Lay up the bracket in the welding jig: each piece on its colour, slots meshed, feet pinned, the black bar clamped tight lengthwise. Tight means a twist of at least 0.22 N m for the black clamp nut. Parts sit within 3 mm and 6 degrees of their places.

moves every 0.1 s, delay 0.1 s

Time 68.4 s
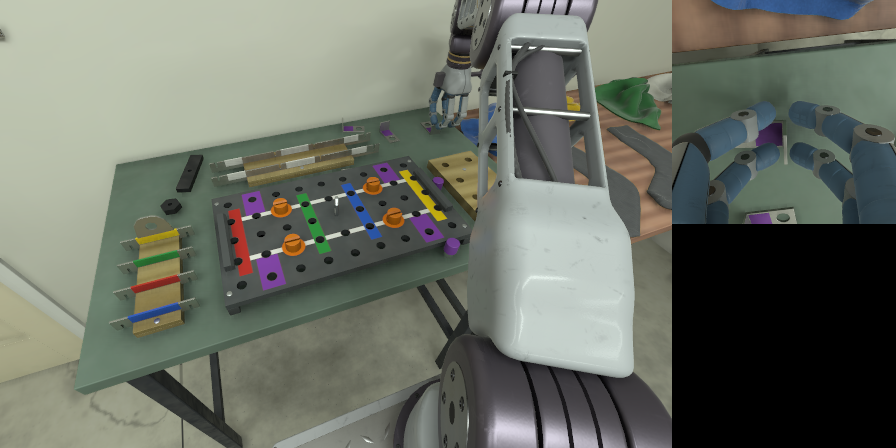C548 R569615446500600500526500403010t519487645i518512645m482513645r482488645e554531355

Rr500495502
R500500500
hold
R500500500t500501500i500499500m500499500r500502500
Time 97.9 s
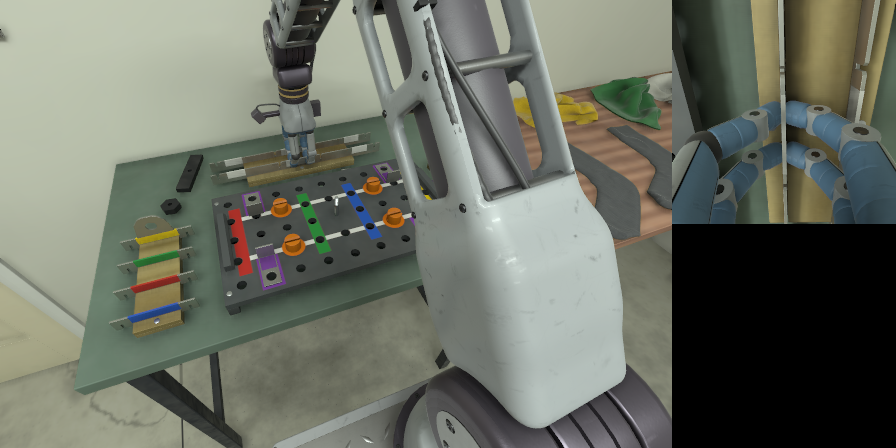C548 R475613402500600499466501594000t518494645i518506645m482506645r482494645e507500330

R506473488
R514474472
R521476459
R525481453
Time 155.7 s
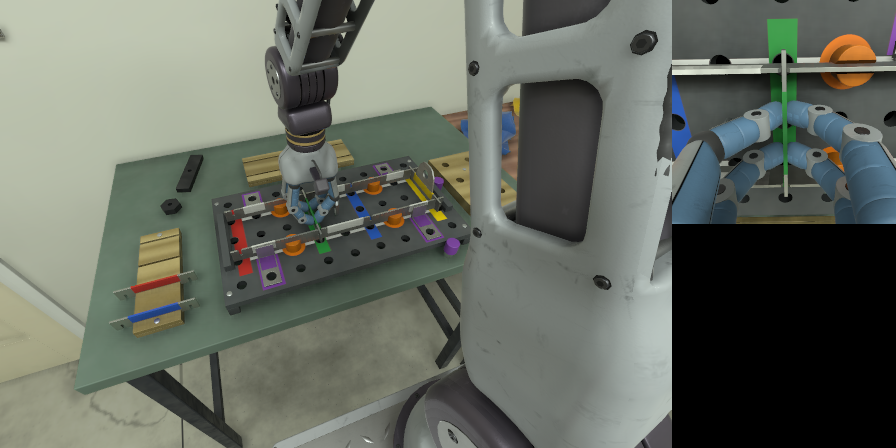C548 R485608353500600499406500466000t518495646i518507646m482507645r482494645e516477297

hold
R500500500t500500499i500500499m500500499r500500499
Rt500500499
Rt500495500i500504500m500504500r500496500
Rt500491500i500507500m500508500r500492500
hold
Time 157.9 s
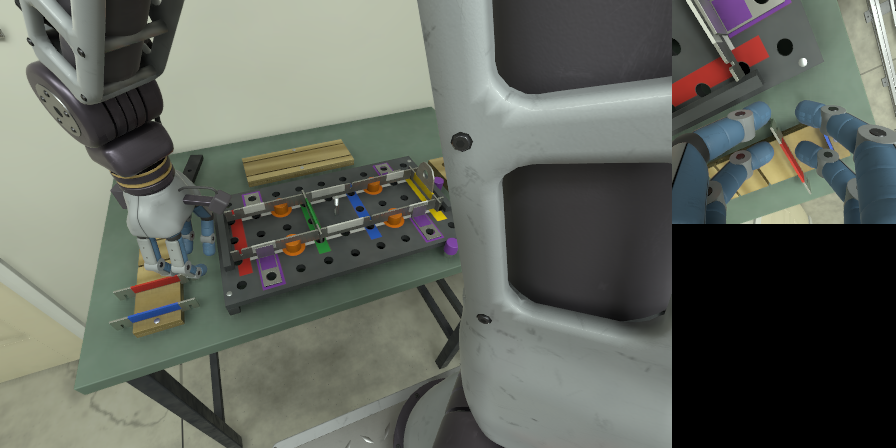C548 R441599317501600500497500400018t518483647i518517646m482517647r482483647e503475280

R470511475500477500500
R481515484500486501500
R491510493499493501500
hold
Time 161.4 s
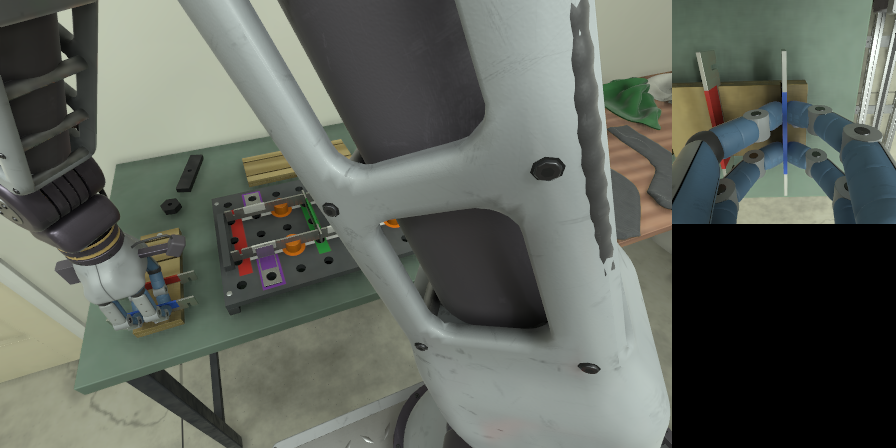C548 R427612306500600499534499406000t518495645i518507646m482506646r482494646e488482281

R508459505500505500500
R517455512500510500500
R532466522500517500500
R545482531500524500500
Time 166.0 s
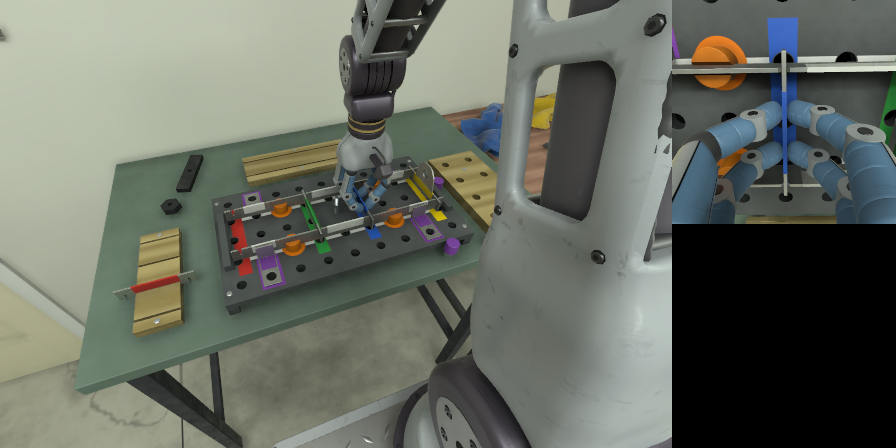C548 R509608362500600499406500466001t518492646i518509646m482509646r482492646e525476300

Rt500493500i500507500m500507500r500493500
Rt500492501i500508500m500508500r500491500
Ri500505501m500505501r500494501
R500498500
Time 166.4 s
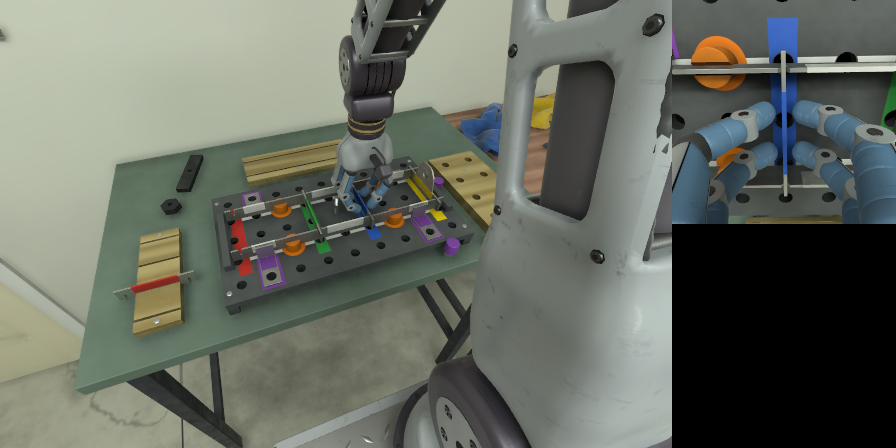C548 R509608361500600499406500466014t518485646i518516646m482515646r482485646e525476300

R500488500m500501500r500499500
R497477499500501500500t500499500m500501500r500499500
R483472492501509500500
R466475483500518500500
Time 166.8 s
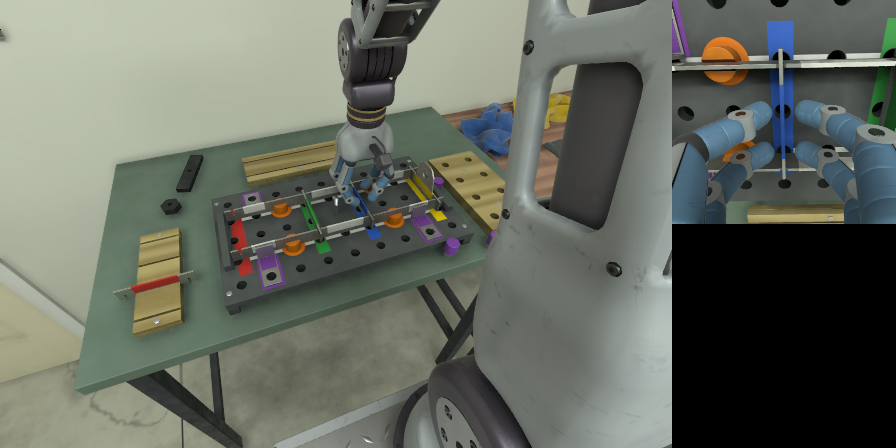C548 R507602361500600500405500468017t518483646i518517647m482517647r482483646e526475296

R452484475500525500500
R444494472500529500500i500501500
R441499471499531501500
R440501471499531501500
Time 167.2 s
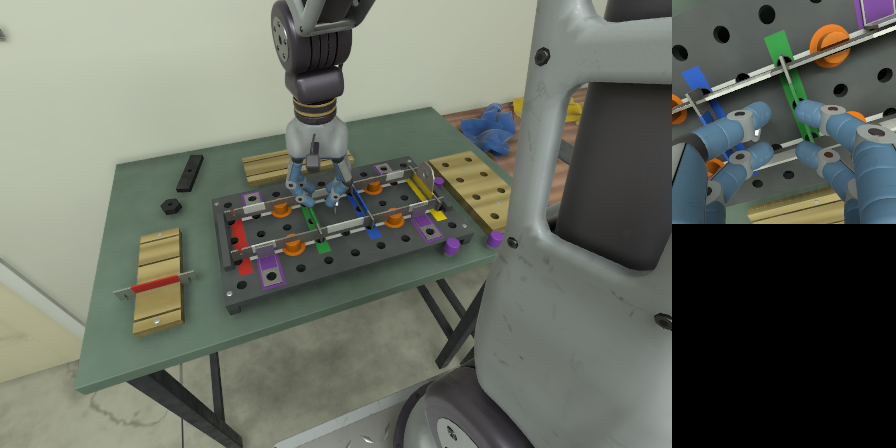C548 R487596351501600500400501505018t518483646i518517647m482517647r482483646e522473287

R440501470499531501500
R440501470500532501500
R441500471500532501500
R440500471499531501500
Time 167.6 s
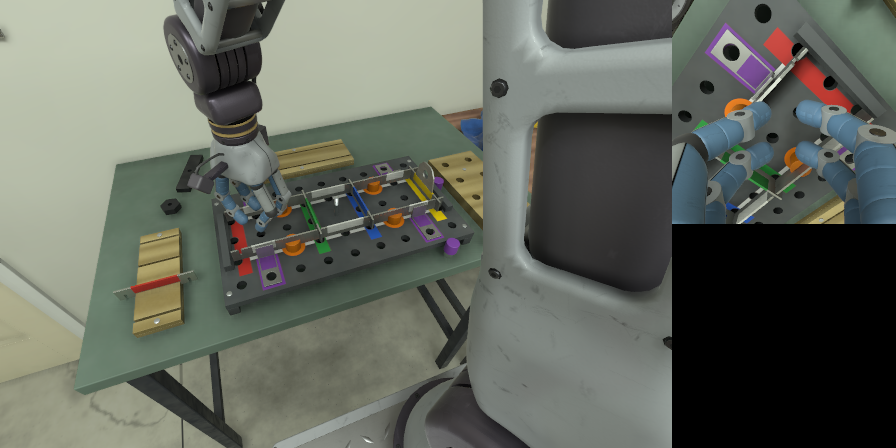C548 R461596338501600500413501549018t518483646i518517647m482517647r482483646e513474285

R440501471499531501500
R440502471500531501500
R443505472500530501500
R448510474499528501500
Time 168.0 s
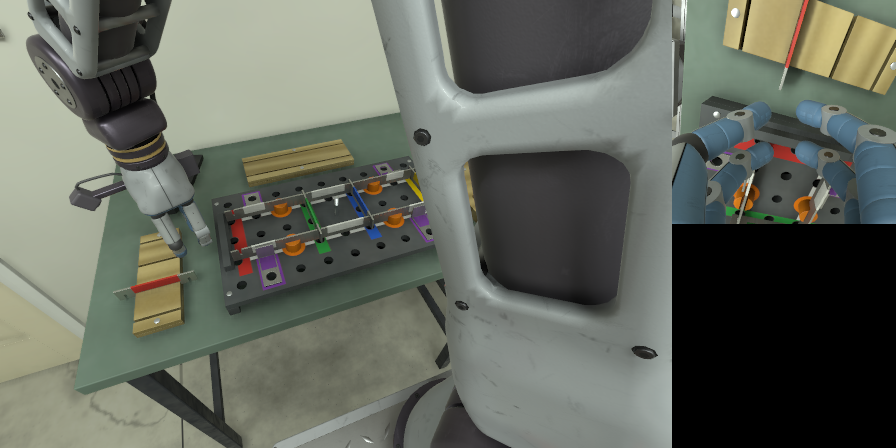C548 R436597325501600500443500582018t518483646i518517647m482517647r482483646e501477284

R463517481499520501500
R479521489499512501500
R491514496
hold
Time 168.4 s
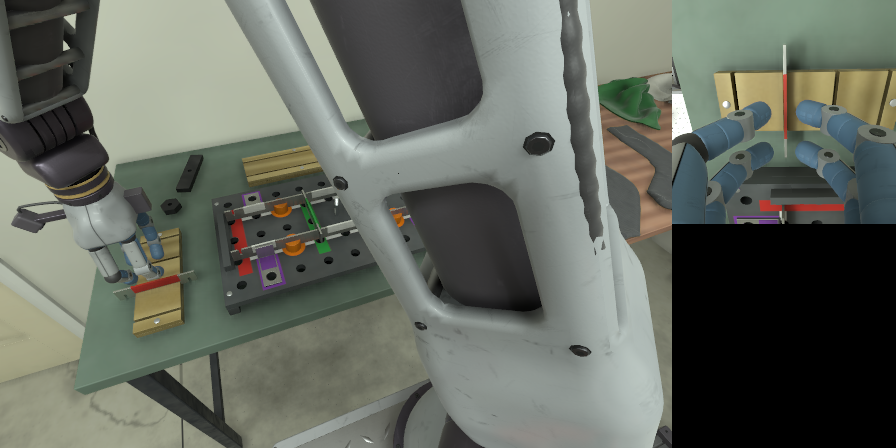C548 R423604318501600499466501594018t518483646i518517647m482517647r482483646e489482285

R500500501
R501500501500500500500
R501502501
R501509501
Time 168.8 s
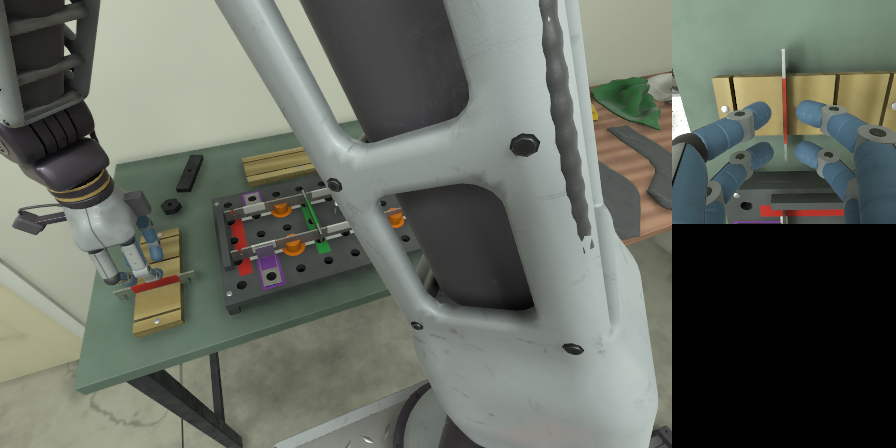C548 R422604318500600499466501594018t518483646i518517647m482517647r482483646e488483285

R500517501501501500500
R500521501
R501520500
R501517500
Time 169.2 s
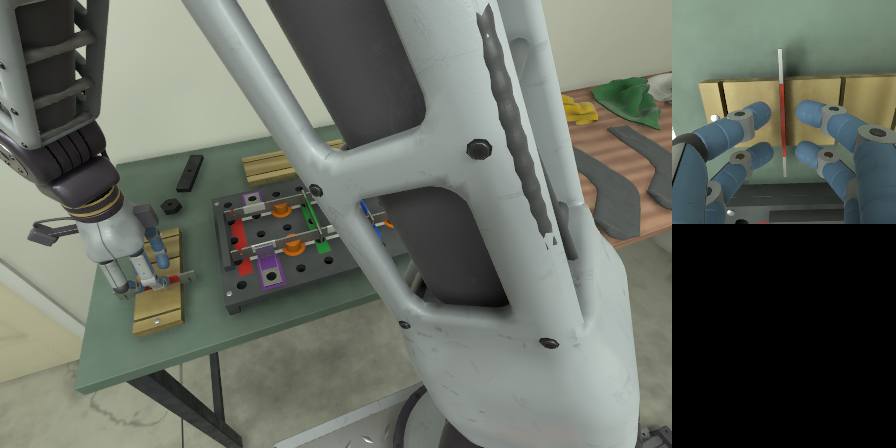C548 R423611319500600500467500594018t518483646i518517647m482517647r482483646e485484287

R500513500
R500508500
hold
R500502500
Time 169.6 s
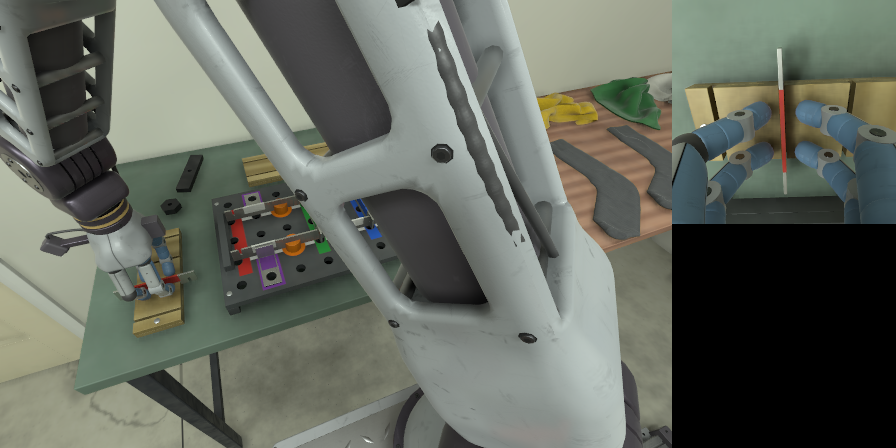C548 R423615319500600500467500594018t518483646i518517646m482517646r482483646e483486288

hold
Rt500501500i500499500m500499500r500501500
Rt500504500i500495500m500496500r500504500
hold
Rt500504500m500496500r500504500
Rt500504500i500495500m500496500r500504500
Rt500504500m500496500r500504500
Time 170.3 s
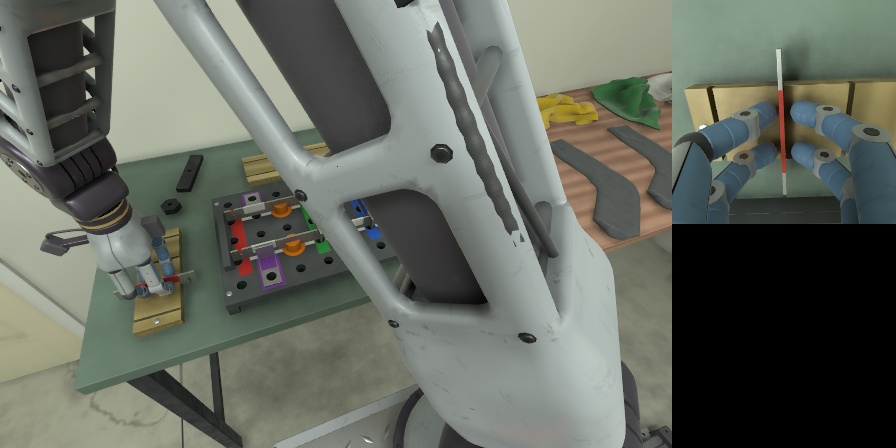C548 R423615319500600500467500594009t518488646i518513646m482513646r482487646e483486288

Rt500504500i500495500m500496500r500504500
Rt500504500i500495500m500496500r500504500
Rt500504500i500495500m500496500r500504500
Rt500499500i500499500m500496500r500504500
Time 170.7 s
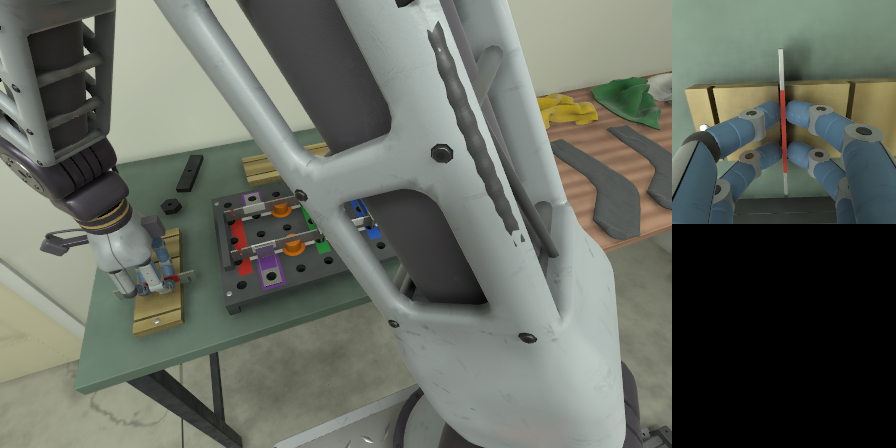C548 R423615319500600500467500594001t518491647i518508647m482509646r482491646e483486288

Rt500501499i500498499m500499499r500501499
Rt500513493i500481490m500482491r500517491
Rt500525486i500466478m500468479r500532479
Rt500531479i500459467m500459468r500541468
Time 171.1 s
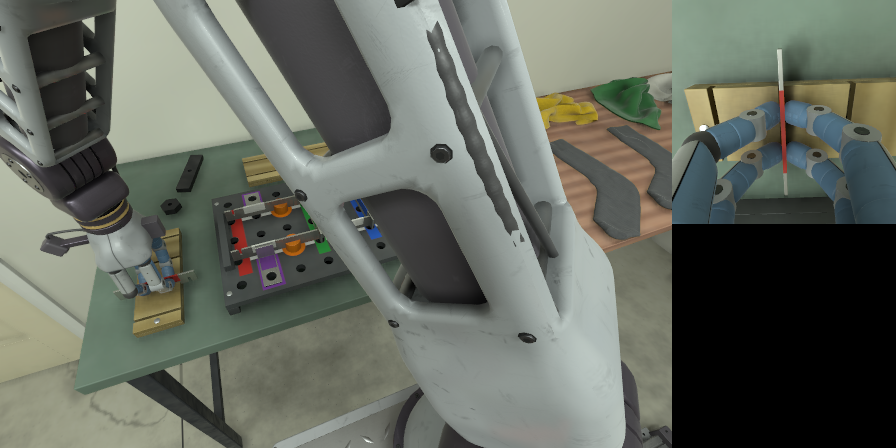C548 R423615319500600500467500594000t518493646i518506646m482507646r482493646e483486288

R500499500t500530480i500460468m500460469r500540469
R500492500r500539470
R501482500500499500500
R503474502500496500500m500461470
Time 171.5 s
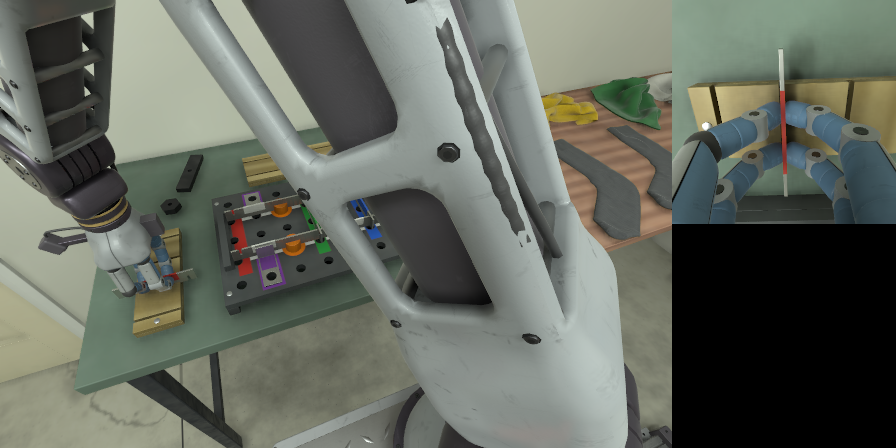C548 R423613319500600500467500594000t518494645i518506645m482506645r482494645e483486288

R506472505500491500500
R513476511500479500500
R521483516500468500500
R525489519500463499500
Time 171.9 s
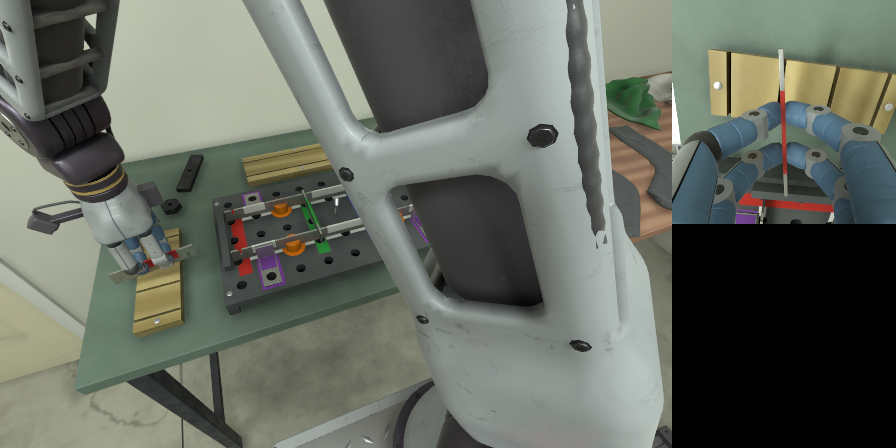C548 R427603322500600500447500585000t518494645i518506645m482506645r482494645e490482286

R525491519500462500500
R525493519500462500500
R525492519501462500500
R525492519501462499500
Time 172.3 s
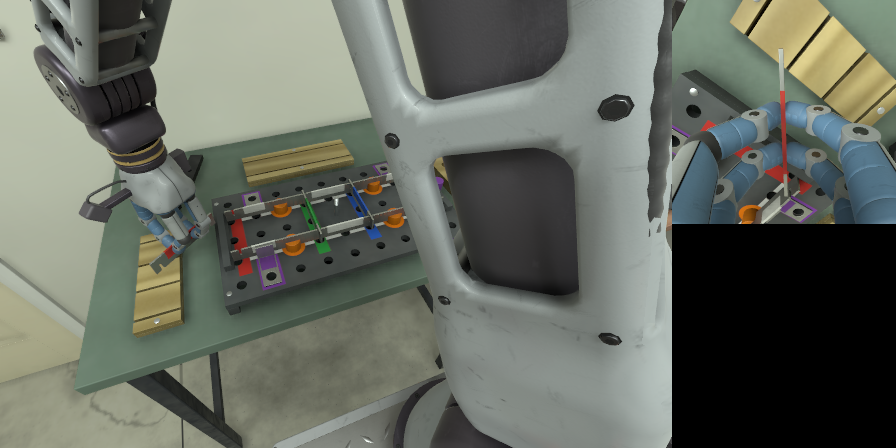C548 R438599330500600500410500544000t518494645i518506645m482506645r482494645e498479287

R526492519500462499500
R525494519500463499500
R523497517500465500500
R517504513500472500500
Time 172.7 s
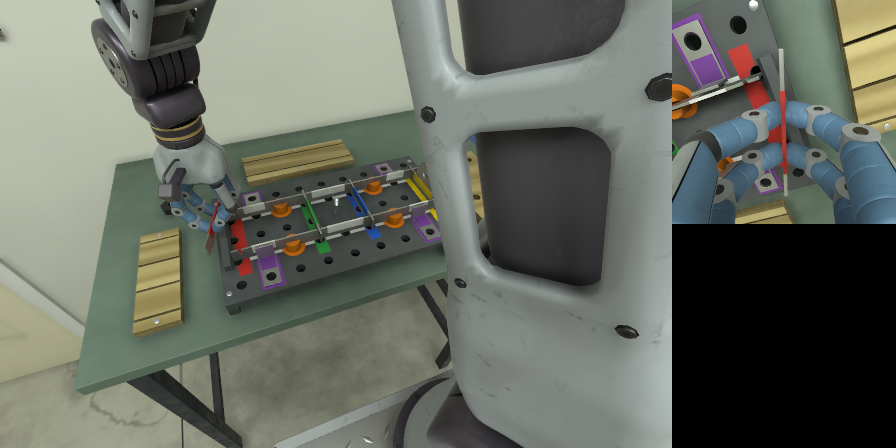C548 R448596338500600500400500490000t518494645i518506645m482506645r482494645e504477288

R511511509500481500500
R506509504
R502503501501497500500
hold
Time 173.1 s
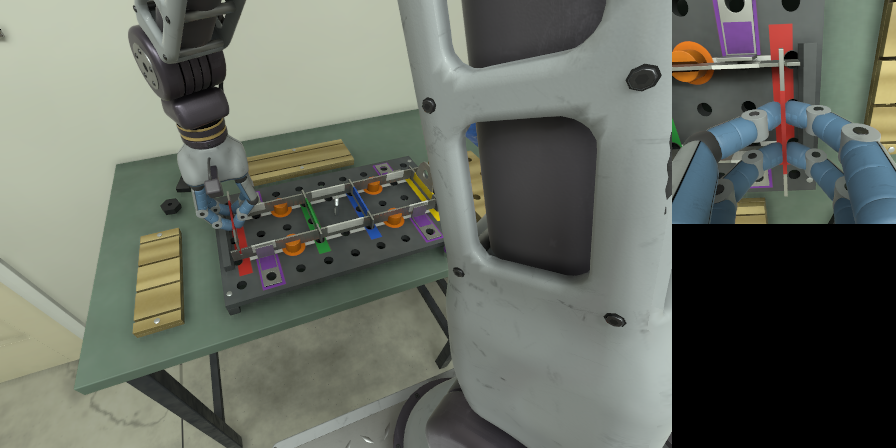C548 R453599341500600499405500468000t518494645i518506645m482506645r482494645e505477291

hold
R500502500
R500505500
R500507500
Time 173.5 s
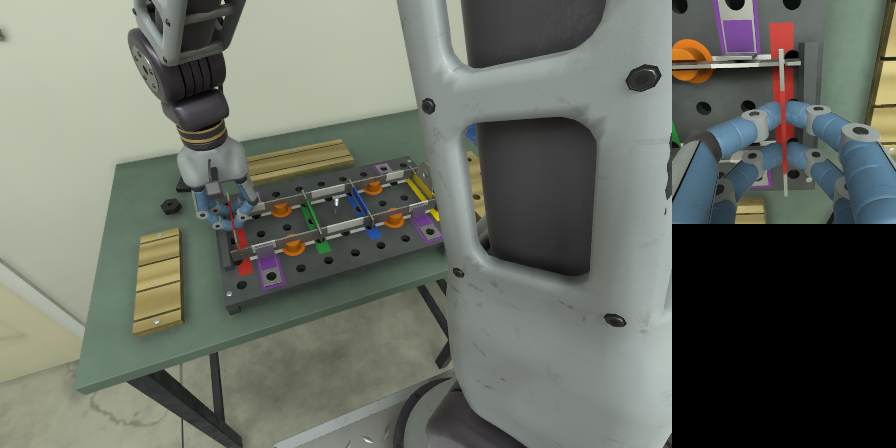C548 R453600342500600500406500467000t518494645i518506645m482506645r482494645e505477290

R500506500
R500506500
R500505500
R500506500
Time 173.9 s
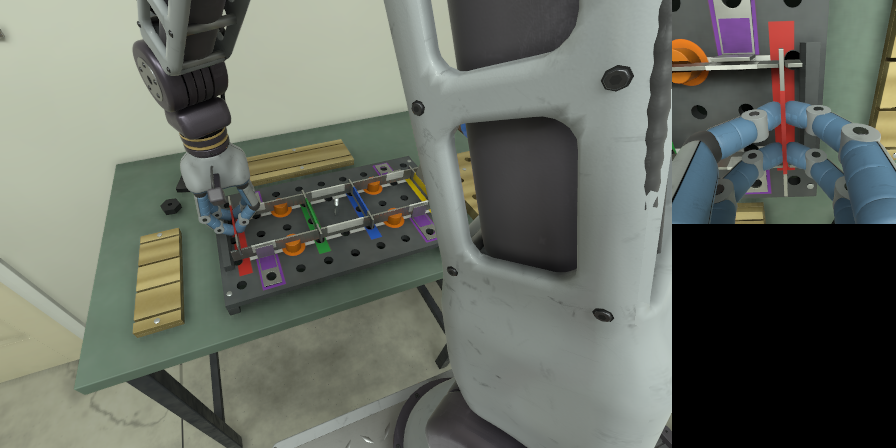C548 R453603342500600500406500467000t518494645i518506645m482506645r482494645e504478292

R500507500
R500508500
R500508500
R500508500
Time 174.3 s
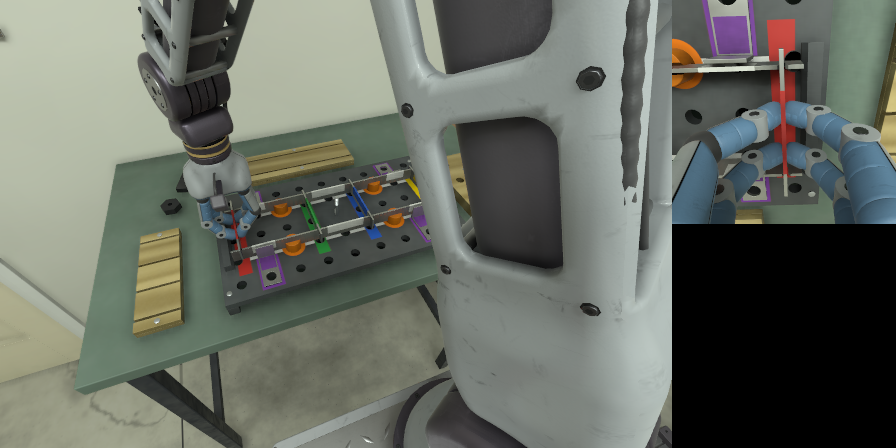C548 R452606342500600500406500467000t518494645i518506645m482506645r482494645e503479293

R500508500
R500505500
hold
hold
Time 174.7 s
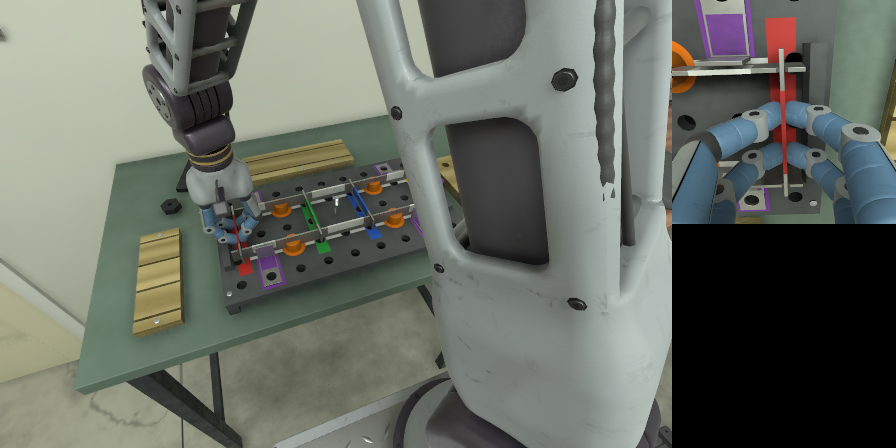C548 R452608342500600500406500467000t518494645i518506645m482506645r482494645e501480294

Rt500522487i500467478m500468479r500531480
R500499500t500508496i500488494m500488494r500512494
Rt500499500i500500501m500500501r500501500
Ri500501500m500501500r500499500
hold
Rt500500499i500500499m500500499r500500499
Rt500498499i500502499m500502499r500498499
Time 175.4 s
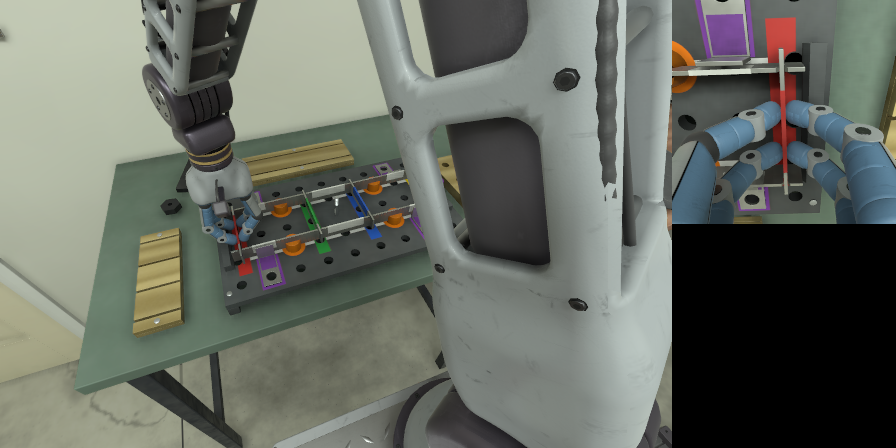C548 R452608341500600500406500467001t518491646i518508646m482509646r482491646e501480294

Rt500494500i500507500m500506500r500494500
Rt500493501i500508500m500507500r500493501
Rt500495501i500506501m500505501r500495501
R500498500m500503501r500497501
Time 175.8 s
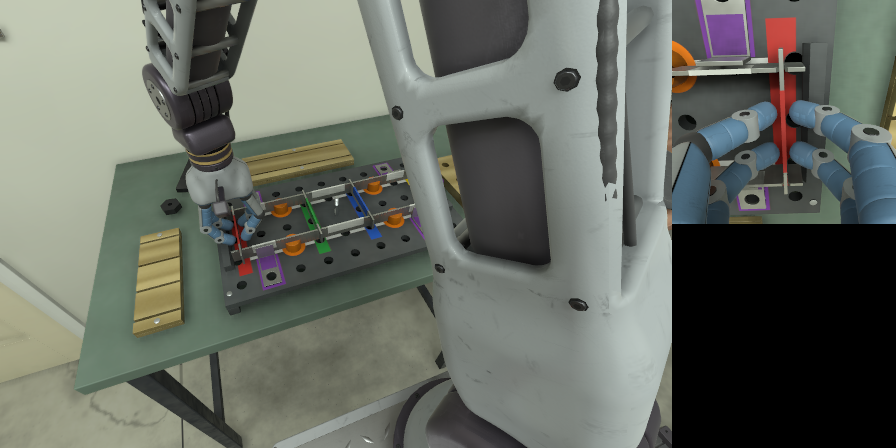C548 R452608342500600500406500467011t518486646i518514646m482513646r482487646e501480294

R500488500t500495501i500505501m500505501r500495501
R503478500t500492500i500508500m500508500r500492500
R521476498t500491500i500509500m500510500r500490500
R542481497i500507500
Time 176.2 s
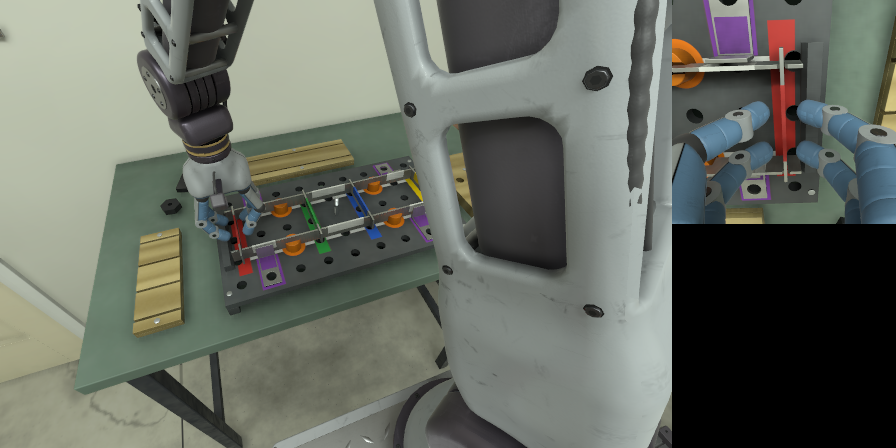C548 R453603342500600500406500467023t518480647i518520647m482519647r482481647e504478292

R557489495t500497500
R563496495
R566500495
R566501495
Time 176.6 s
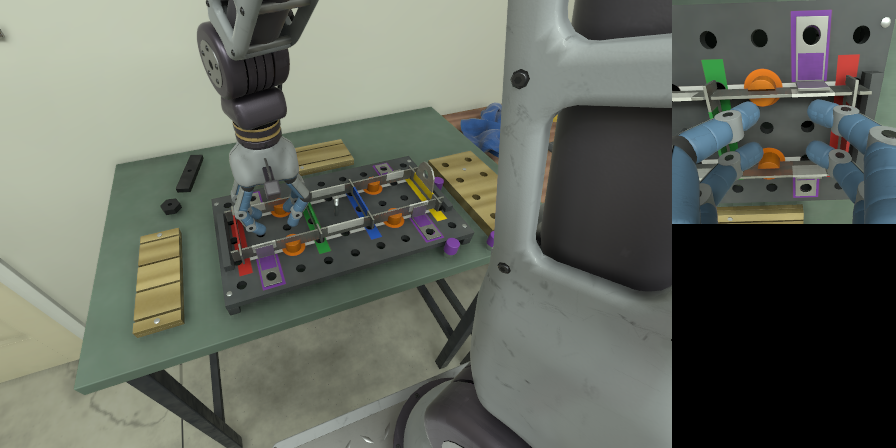C548 R475598340499600500406499467036t518474646i518526647m482526647r482474647e518472284

R566501495
R566500495
R566501495
R566501495
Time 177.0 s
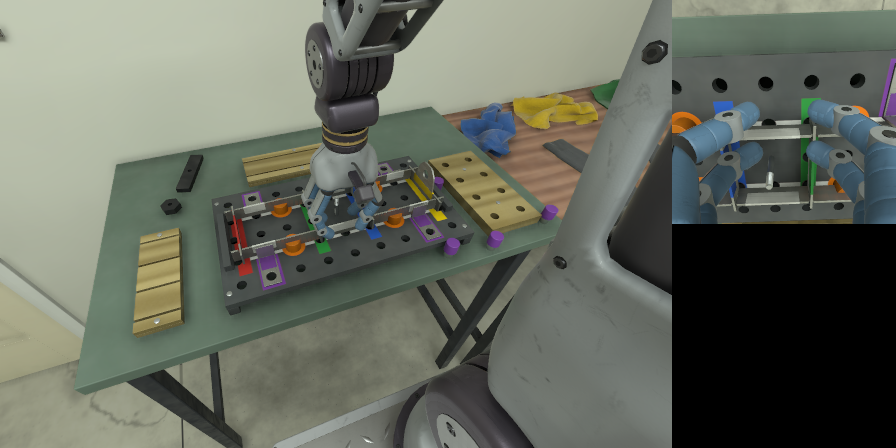C548 R503598338499600500406499467036t518474646i518526647m482526647r482474647e529469275

R566501495500500498500
R566501495
R565503495
R561505496
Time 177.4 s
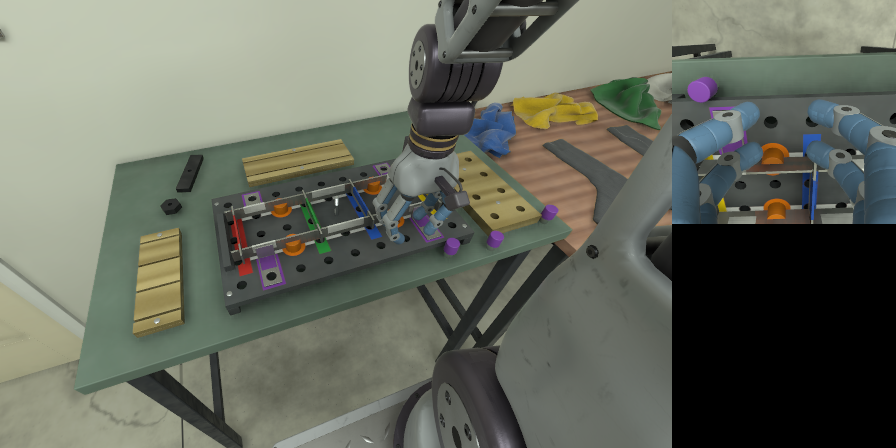C548 R530599335499600500406499467036t518474646i518526647m482526647r482474647e535469269

R546511497
R529515498
R514511499
hold
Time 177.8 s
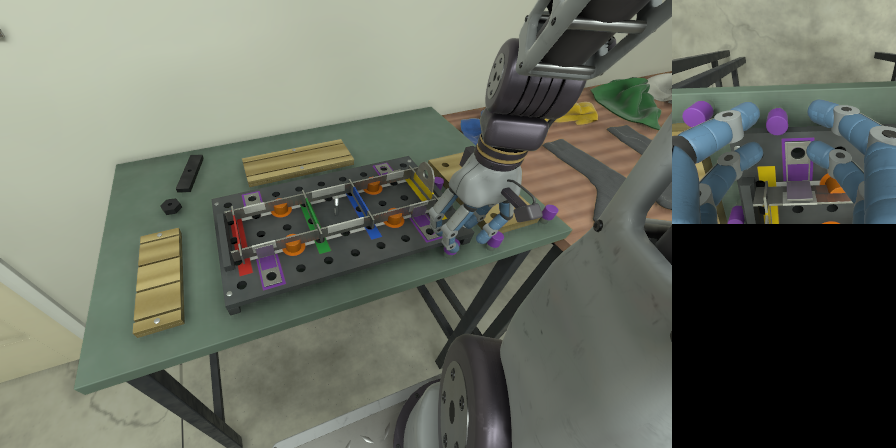C548 R550603334499600500406499467036t518474646i518526647m482526647r482474647e538469273

hold
hold
hold
R499509501
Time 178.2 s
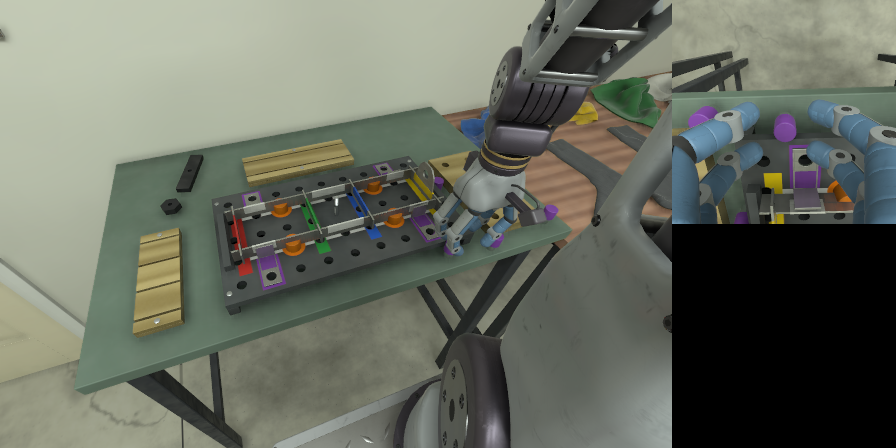C548 R551604333500600500406500467036t518474646i518526647m482526647r482474647e538469274

R499518502500499500500
R499521502
R500519500
R500517500
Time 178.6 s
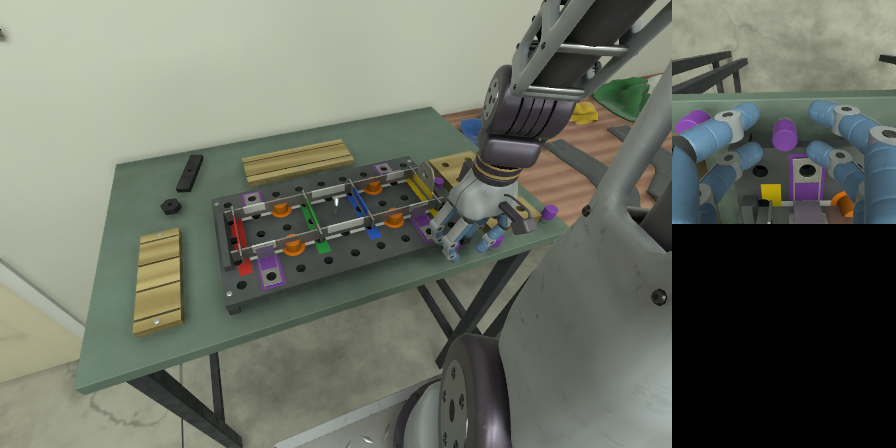C548 R551609334500600500406500466036t518474646i518526647m482526647r482474647e540470280

R500514500
R500507500
R500502500
hold
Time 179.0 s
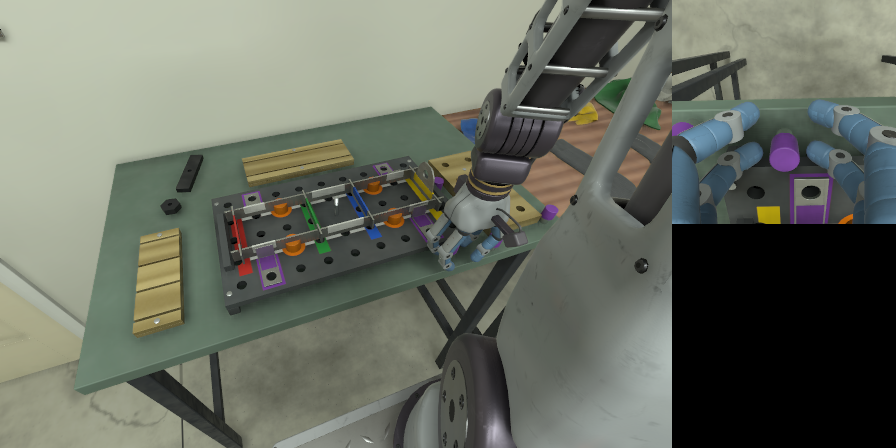C548 R551615334500600499406500466036t518474646i518526647m482526647r482474647e541472286

hold
Rt500503500i500496500m500496500r500503500
Rt500506500i500493500m500493500r500507500
Rt500509500i500490500m500490500r500510500
Rt500504500i500495500m500495500r500505500
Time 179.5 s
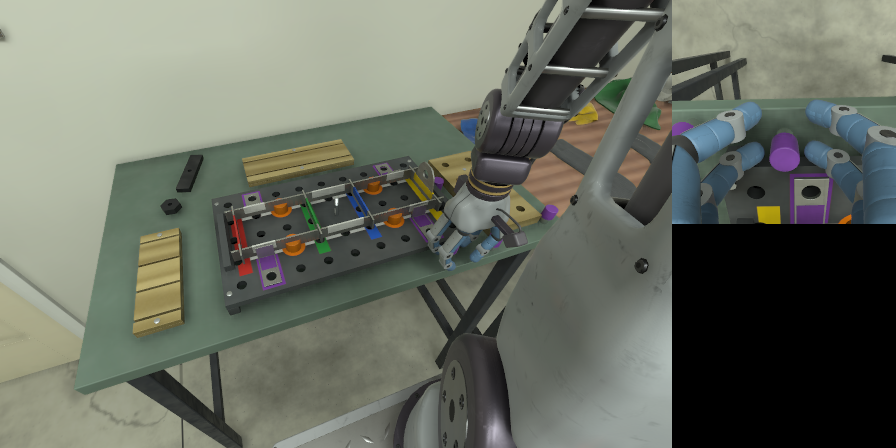C548 R551615334500600500406500466030t518477646i518523647m482523647r482476647e541472286

Rt500504500i500495500m500495500r500505500
Rt500501500i500497499m500496499r500503499
Rt500504498i500492497m500491497r500508497
Rt500505498i500492496m500490496r500510496
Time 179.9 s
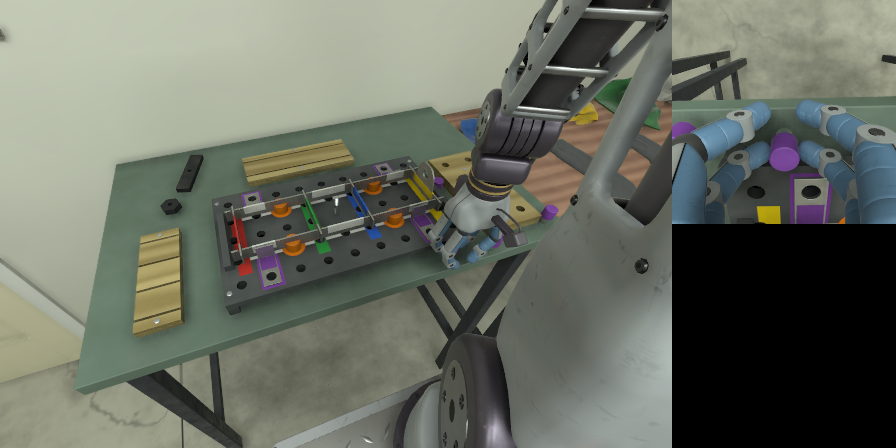C548 R551615334500600500406500466017t518483646i518516647m482518647r482482647e541472286

hold
Ri500497499
hold
hold
hold
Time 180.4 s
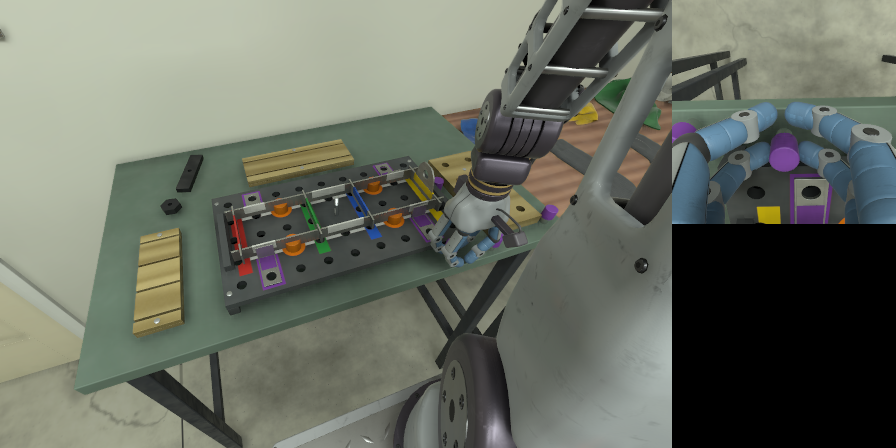C548 R551615334500600500406500466005t518488644i518508643m482517646r482482646e541472286

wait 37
R500496500
R500488500
R500480500
R500476500
R494475505
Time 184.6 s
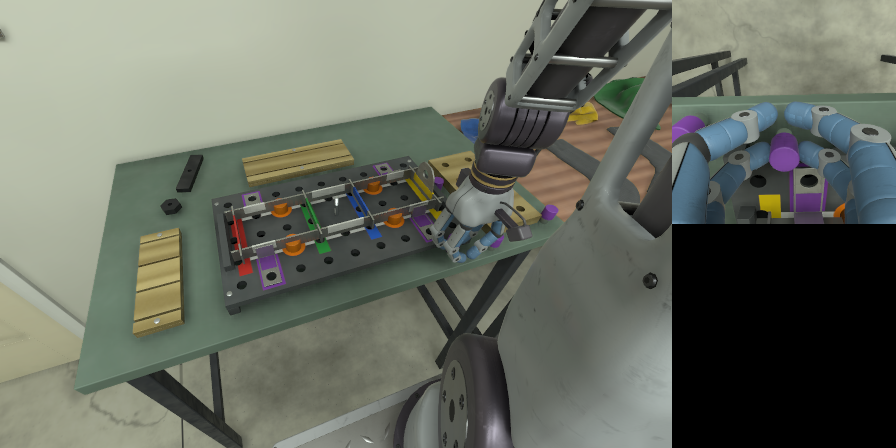C548 R551611334500600500406500466005t518488644i518508643m482517646r482482646e540470281

R482476515
R477485520
R481499518
R488507511
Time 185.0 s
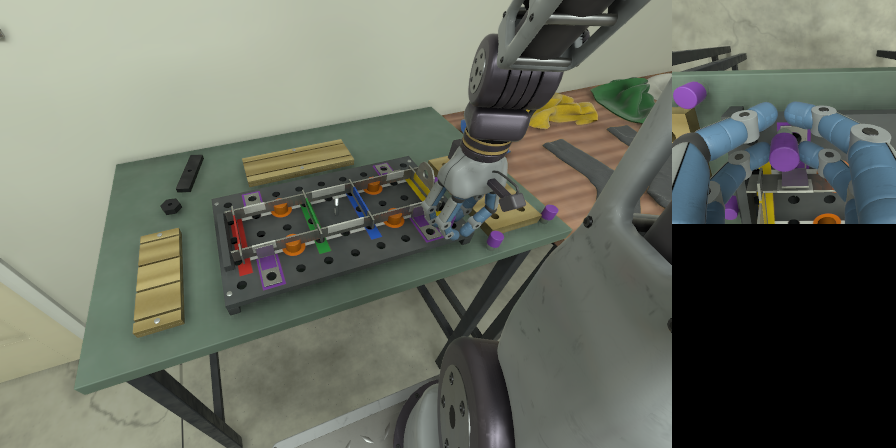C548 R545601339500600500406500466005t518488644i518508643m482517646r482482646e537469276

R495505505
hold
hold
hold
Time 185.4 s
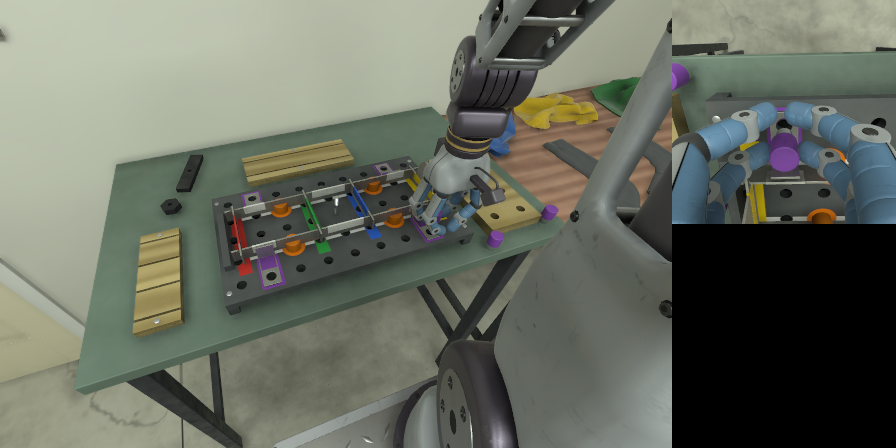C548 R542603342500600499406500466005t518488644i518508643m482517646r482482646e537470280

R500503499
R500505498
R501506498
R501505499
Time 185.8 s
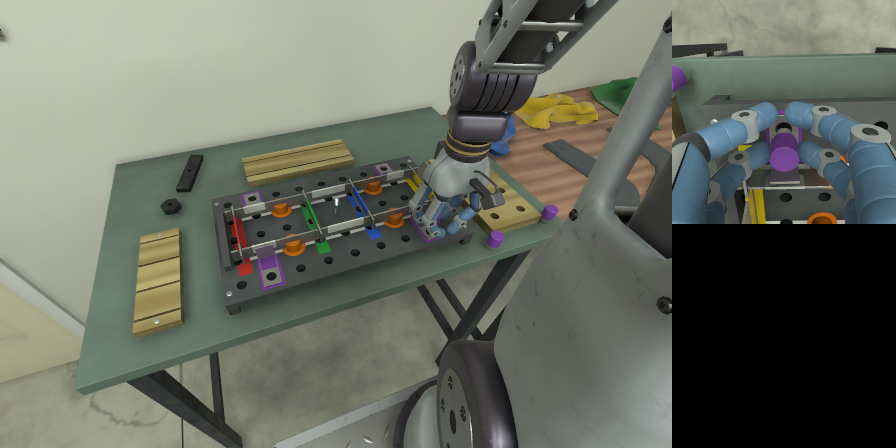C548 R542605342500600500406500466005t518488644i518508643m482517646r482482646e537470281

R500505500
R499504501
hold
R500501501
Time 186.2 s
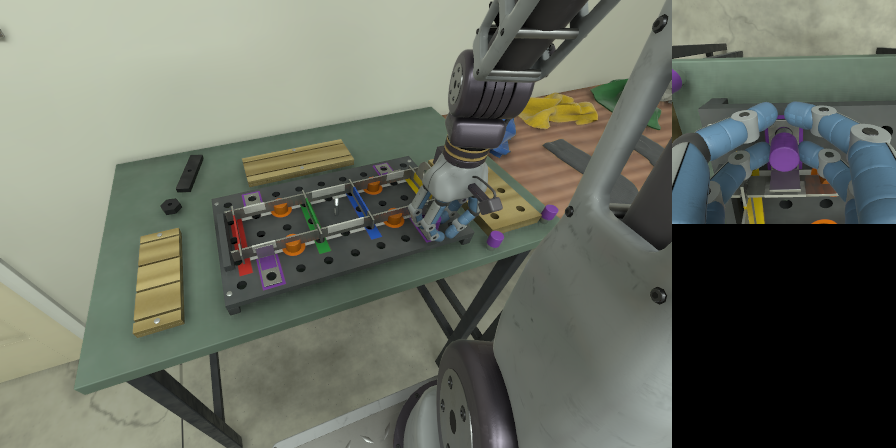C548 R542607342500600499406500466005t518488644i518508643m482517646r482482646e537471283

R500504501
R500507501
R500508500
R500507500
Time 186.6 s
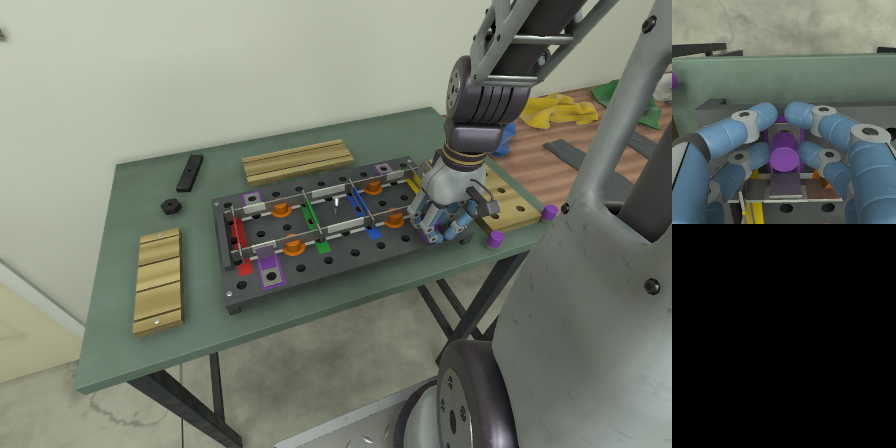C548 R542609342500600500406500466005t518488644i518508643m482517646r482482646e537471285

R500505500
hold
hold
hold
